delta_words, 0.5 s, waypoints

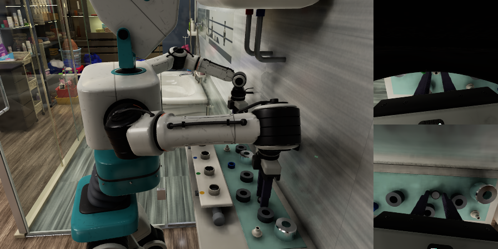R 248 599 725, 0 100 1, -2 1 -100, 43. L 236 581 1203, 0 100 0, 24 0 -97, 29. Base. Camera 614, 0 41 91, 100 1 0

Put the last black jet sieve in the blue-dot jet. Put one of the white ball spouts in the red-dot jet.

R right 0 tipaway 0 close 19 L right 1 down 2 tipaway 0 close 20 B500500500
